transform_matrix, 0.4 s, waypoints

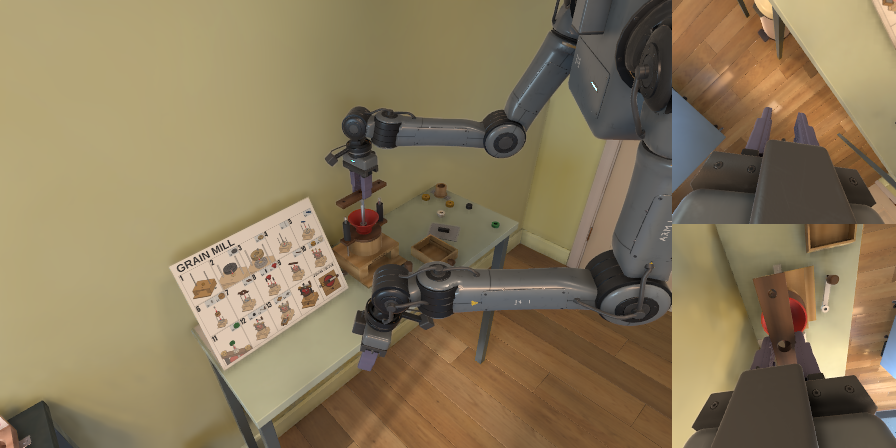R 538 -209 262, 0 0 -100, -81 59 0, 31. L 435 270 167, 26 2 -97, 6 -100 0, 34. Base. Camera 300 790 908, 25 -77 -59, -96 -25 -9
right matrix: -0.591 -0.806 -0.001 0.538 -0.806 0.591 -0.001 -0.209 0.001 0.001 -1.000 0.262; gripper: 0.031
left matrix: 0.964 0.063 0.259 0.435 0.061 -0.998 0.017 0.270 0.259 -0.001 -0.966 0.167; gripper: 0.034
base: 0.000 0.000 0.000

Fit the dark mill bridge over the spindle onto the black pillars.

right matrix: -0.592 -0.806 -0.001 0.538 -0.806 0.592 -0.001 -0.208 0.001 0.000 -1.000 0.238; gripper: 0.021
left matrix: 0.964 0.063 0.259 0.435 0.061 -0.998 0.017 0.270 0.259 0.000 -0.966 0.167
